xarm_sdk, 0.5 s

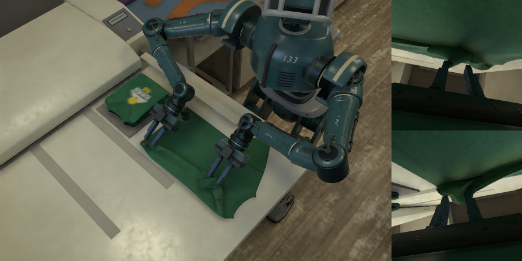R 529 -197 946, 82 -2 -57, 1 100 -2, 30. L 482 77 947, 80 1 -59, -1 100 0, 30. Base. Camera 928 500 2040, -39 -45 -80, -71 71 -5
right.set_servo_cartesian([529.4, -197.0, 945.6, -177.9, 55.5, -178.9])
right.set_gripper_position(232)
left.set_servo_cartesian([481.9, 76.8, 946.9, 179.8, 53.6, -179.4])
left.set_gripper_position(232)
base.move(0.0, 0.0, 0.0)

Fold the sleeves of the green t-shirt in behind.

right.set_servo_cartesian([494.4, -195.9, 953.0, -178.2, 49.8, -179.1])
right.set_gripper_position(271)
left.set_servo_cartesian([446.0, 76.8, 954.3, 179.9, 47.7, -179.4])
left.set_gripper_position(271)
